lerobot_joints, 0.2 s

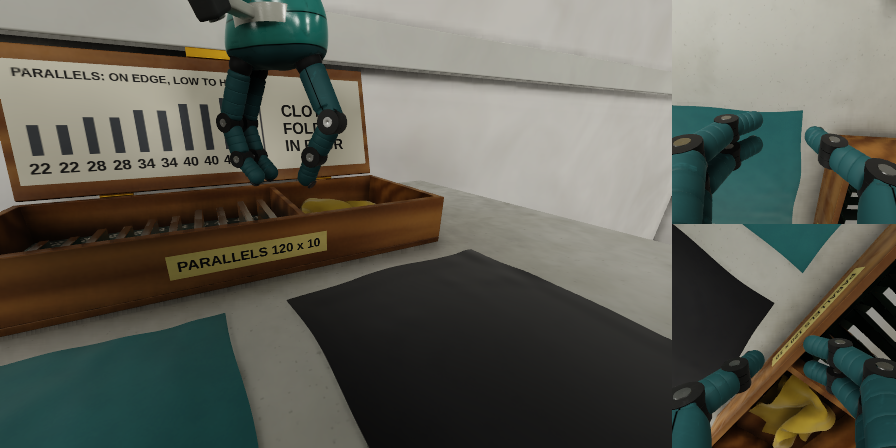R joints 106 57 -71 107 99 -92 31, 456 -109 129, 0 0 -100, 74 68 0, 32, tips 0 -25 146, 12 24 147, -12 24 146. L joints 139 84 -119 126 -72 69 59, 395 251 122, 1 0 -100, 100 1 1, 34, tips 0 26 146, 12 -25 147, -12 -25 147. Torso joints 441. Base. Head -25 20. Camera 189 -39 171, 85 -40 -34, -42 -91 0
{"right_j1.pos": 105.5, "right_j2.pos": 56.8, "right_j3.pos": -70.6, "right_j4.pos": 106.9, "right_j5.pos": 99.0, "right_j6.pos": -91.9, "right_j7.pos": 31.2, "right_grip.pos": 25, "right_thumb_x.pos": 0.0, "right_thumb_y.pos": -25.0, "right_thumb_z.pos": 145.6, "right_index_x.pos": 11.5, "right_index_y.pos": 24.0, "right_index_z.pos": 146.6, "right_middle_x.pos": -11.5, "right_middle_y.pos": 23.9, "right_middle_z.pos": 146.4, "left_j1.pos": 138.9, "left_j2.pos": 84.1, "left_j3.pos": -119.3, "left_j4.pos": 125.7, "left_j5.pos": -72.2, "left_j6.pos": 68.9, "left_j7.pos": 59.1, "left_grip.pos": 27, "left_thumb_x.pos": 0.0, "left_thumb_y.pos": 26.1, "left_thumb_z.pos": 145.5, "left_index_x.pos": 11.5, "left_index_y.pos": -25.4, "left_index_z.pos": 147.0, "left_middle_x.pos": -11.5, "left_middle_y.pos": -25.3, "left_middle_z.pos": 147.0, "t1.pos": 441.0, "forward.pos": 0.0, "left.pos": 0.0, "turn_left.pos": 0.0, "pan.pos": -25.1, "tilt.pos": 20.0}

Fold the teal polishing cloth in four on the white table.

{"right_j1.pos": 106.4, "right_j2.pos": 55.1, "right_j3.pos": -71.5, "right_j4.pos": 110.0, "right_j5.pos": 99.1, "right_j6.pos": -90.8, "right_j7.pos": 45.1, "right_grip.pos": 25, "right_thumb_x.pos": 0.0, "right_thumb_y.pos": -25.1, "right_thumb_z.pos": 145.5, "right_index_x.pos": 11.5, "right_index_y.pos": 23.6, "right_index_z.pos": 146.5, "right_middle_x.pos": -11.5, "right_middle_y.pos": 24.1, "right_middle_z.pos": 146.4, "left_j1.pos": 138.6, "left_j2.pos": 82.9, "left_j3.pos": -119.0, "left_j4.pos": 127.2, "left_j5.pos": -72.5, "left_j6.pos": 67.9, "left_j7.pos": 61.6, "left_grip.pos": 27, "left_thumb_x.pos": 0.0, "left_thumb_y.pos": 26.8, "left_thumb_z.pos": 145.5, "left_index_x.pos": 11.5, "left_index_y.pos": -25.2, "left_index_z.pos": 147.0, "left_middle_x.pos": -11.5, "left_middle_y.pos": -25.1, "left_middle_z.pos": 147.0, "t1.pos": 441.2, "forward.pos": 0.0, "left.pos": 0.1, "turn_left.pos": 0.0, "pan.pos": -25.0, "tilt.pos": 20.0}
